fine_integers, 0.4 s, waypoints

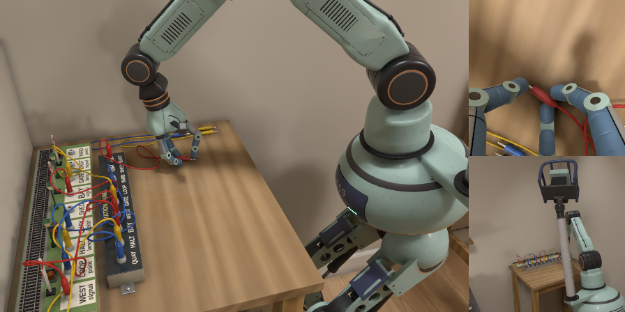R 425 -151 17, -26 5 -96, 95 -17 -27, 26, tips 0 -33 147, 12 6 147, -13 8 146. Base. Camera 557 744 612, -24 -80 -55, -96 29 0
42455,-15115,1698,-22439,-18726,2562,2580,0,-3343,14678,1231,650,14663,-1311,798,14641,0,0,0

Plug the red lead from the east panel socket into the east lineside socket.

42529,-15089,1753,-18957,-15839,6393,2577,0,-3413,14666,1163,628,14651,-1332,804,14671,-11,6,-1
